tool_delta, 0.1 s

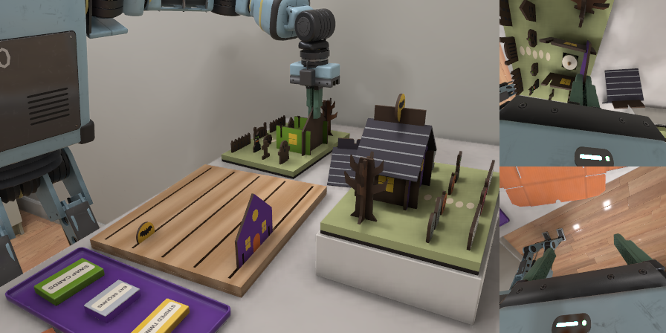R -648 178 352, 0 100 0, -67 0 -74, 110. L 144 322 1061, 0 100 0, 80 0 -59, 4. Base. Camera 1235, -2 40 92, 100 5 0

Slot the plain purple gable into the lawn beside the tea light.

R501499500 L500500501500500500514 B500500500
